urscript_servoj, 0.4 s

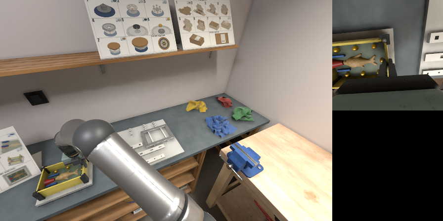R joints -36 50 -2 76 2 53 34, 553 362 932, 0 0 -100, -1 -100 0, 5. Torso joints 578. Base. Camera 11 114 1604, 73 -33 -60, -41 -91 0
servoj([-0.6333, 0.8811, -0.0326, 1.3332, 0.0335, 0.9292, 0.5987])
rq_move(244)
set_torso([0.578])
set_base([0.000, 0.000, 0.0000])

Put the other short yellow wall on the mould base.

servoj([-0.6332, 0.8803, -0.0325, 1.3340, 0.0336, 0.9293, 0.5985])
rq_move(218)
